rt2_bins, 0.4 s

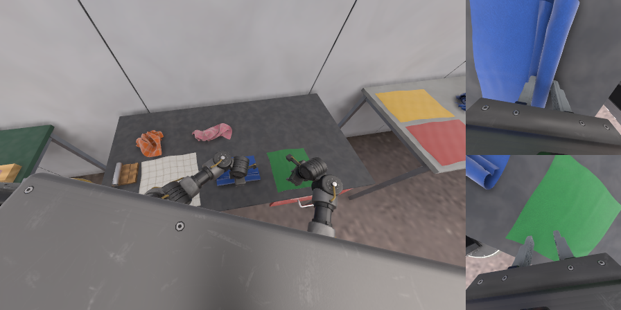R 480 -217 873, 24 10 -97, 90 -40 19, 40. L 422 52 825, 10 4 -99, -93 -35 -11, 31. Base. Head 12 60. Camera 115 14 1622, 49 10 -87, 21 -98 0

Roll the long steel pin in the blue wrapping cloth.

0 128 128 128 128 128 128 162 132 130 127 110 176 125 196 128 128 128 128 128
